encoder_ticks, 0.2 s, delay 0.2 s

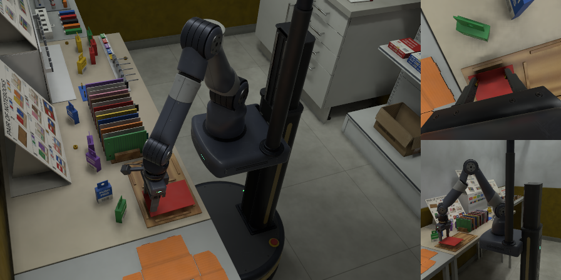R joints -37 39 99 -10 40 43, 411 232 50, 10 -6 -99, 1 -100 6, 64. Torso joints 507. Base. Camera 644 1136 1182, -31 -66 -68, -93 36 7
1631,2496,3171,1939,2502,2536,64,507,0,0,2048

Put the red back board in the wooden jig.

1636,2506,3175,1944,2486,2524,58,507,0,0,2048
